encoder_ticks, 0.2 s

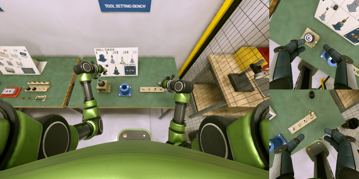R joints 8 -13 133 30 -87 110, 453 -235 1125, 32 -18 -93, -47 -88 1, 53, tips 0 -36 146, 12 35 147, -12 35 147. L joints 12 7 111 32 -87 107, 575 284 1115, 29 17 -94, 49 -87 -1, 48, tips 0 33 146, 12 -32 146, -12 -32 146. Torso joints 824. Base. Head 0 63. Camera 96 0 1809, 45 0 -89, 0 -100 0
2139,1904,3565,2393,1058,3296,53,0,-36,146,12,35,147,-12,35,147,2189,2126,3314,2416,1052,3267,48,0,33,146,12,-32,146,-12,-32,146,824,0,0,2048,2048,2769

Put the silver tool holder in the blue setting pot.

2139,1904,3565,2393,1058,3297,54,0,-36,146,12,35,147,-12,35,147,2177,2107,3294,2352,1147,3344,54,0,36,145,12,-35,146,-12,-35,146,824,0,0,2048,2048,2769
